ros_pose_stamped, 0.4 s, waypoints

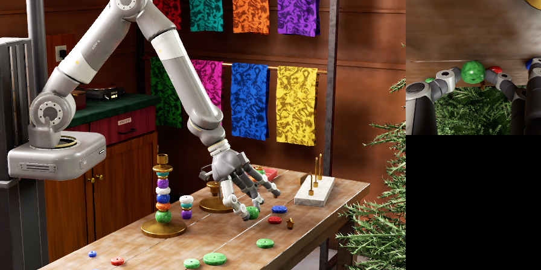R 649 -18 47, 49 -12 -86, 35 93 7, 38, tips 0 -32 176, 30 104 172, 0 29 177, -30 111 168. Camera 934 -1740 669, -23 95 -23, 97 24 0
pose: {position: {x: 0.6487, y: -0.0178, z: 0.0467}, orientation: {x: 0.180, y: 0.949, z: -0.014, w: 0.260}}
gripper: {position: 0.0375}
thumb: {thumb_x: 0.0000, thumb_y: -0.0320, thumb_z: 0.1756}
index: {index_x: 0.0303, index_y: 0.1044, index_z: 0.1725}
middle: {middle_x: 0.0000, middle_y: 0.0288, middle_z: 0.1774}
ring: {ring_x: -0.0303, ring_y: 0.1108, ring_z: 0.1683}

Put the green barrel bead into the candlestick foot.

pose: {position: {x: 0.6240, y: 0.0096, z: 0.1355}, orientation: {x: 0.231, y: 0.937, z: -0.026, w: 0.260}}
gripper: {position: 0.0231}
thumb: {thumb_x: 0.0000, thumb_y: -0.0214, thumb_z: 0.1729}
index: {index_x: 0.0303, index_y: 0.1078, index_z: 0.1705}
middle: {middle_x: 0.0000, middle_y: 0.0139, middle_z: 0.1728}
ring: {ring_x: -0.0303, ring_y: 0.0995, ring_z: 0.1744}
